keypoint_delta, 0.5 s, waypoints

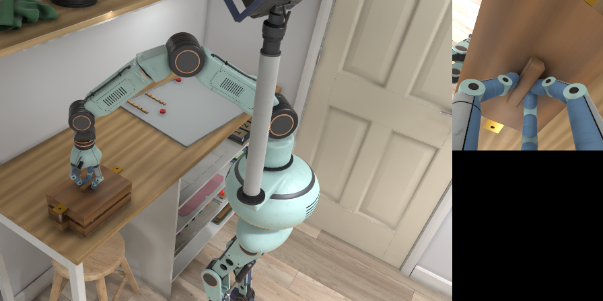R -315 1004 1073, 3 100 -3, -85 4 52, 12, tips 0 -20 146, 6 8 142, -6 8 142. Base. Camera 1115, 8 60 79, 99 -13 0

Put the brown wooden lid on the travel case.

R499502499491501505511500493t500515493i493491494m507491494
